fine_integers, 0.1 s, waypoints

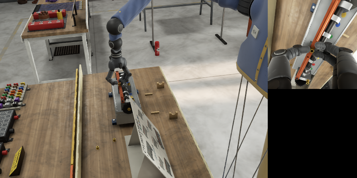R 748 -452 175, 0 0 -100, -95 -32 0, 12, tips 0 -18 158, 15 16 160, -15 17 160. Base. Camera 873 1090 1081, -12 -84 -52, -98 17 -5
74757,-45222,17518,25553,-18243,86,1177,0,-1789,15838,1517,1585,15978,-1517,1691,15992,0,0,0

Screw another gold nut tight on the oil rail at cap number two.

75340,-44862,17641,30634,-6946,65,1133,0,-1769,15829,1517,1587,15947,-1517,1661,15976,2,3,6
